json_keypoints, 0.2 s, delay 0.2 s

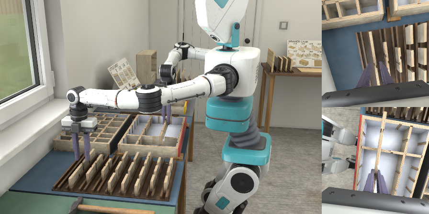R 342 33 91, 0 0 -100, 98 20 0, 9. L 546 462 68, 0 0 -100, -98 -19 0, 30. Base. Camera -151 1438 666, 33 -89 -32, -94 -35 0
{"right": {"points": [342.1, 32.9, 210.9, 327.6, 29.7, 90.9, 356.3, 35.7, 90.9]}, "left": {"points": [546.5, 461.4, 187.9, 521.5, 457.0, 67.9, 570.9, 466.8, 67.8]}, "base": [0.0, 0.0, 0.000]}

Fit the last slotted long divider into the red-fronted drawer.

{"right": {"points": [343.3, 33.2, 201.6, 333.1, 30.9, 81.7, 353.1, 35.1, 81.6]}, "left": {"points": [546.5, 461.5, 187.8, 521.5, 457.0, 67.8, 570.9, 466.8, 67.7]}}
